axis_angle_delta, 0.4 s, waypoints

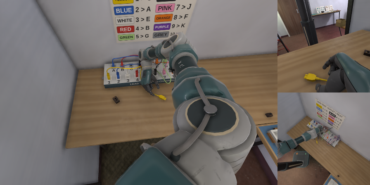R 337 -428 44, -66 -13 -74, -20 98 1, 29, tips 15 17 124, 15 77 126, 6 44 75, -10 40 66, -21 39 60. Base. Head -45 57. Camera 104 -54 698, 38 -38 -84, -71 -71 0

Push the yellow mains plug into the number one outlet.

position: -4.1 -0.8 -2.9; rotation: 0.09 -0.54 0.83 6.7; gripper: 1.7; thumb: 0.0 0.7 0.0; index: 0.0 -0.8 0.0; middle: 0.0 0.0 0.0; ring: 0.0 0.0 0.0; little: 0.0 0.1 0.0
base: 0.0 0.0 0.0
